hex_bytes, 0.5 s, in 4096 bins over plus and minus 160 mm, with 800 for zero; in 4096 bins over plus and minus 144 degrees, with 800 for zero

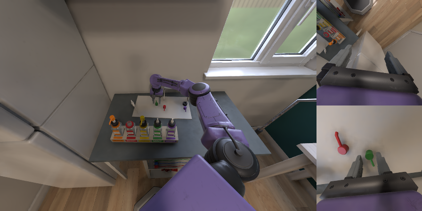R -13 610 632, 0 100 1, -100 0 5, 40. L -399 120 26, 0 100 0, -79 0 -61, 94. Base. Head -38 46. Camera 654, 0 72 69, 100 0 0

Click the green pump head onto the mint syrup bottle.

7FE7FF8978008027FA944800800800800800800000800800800800800
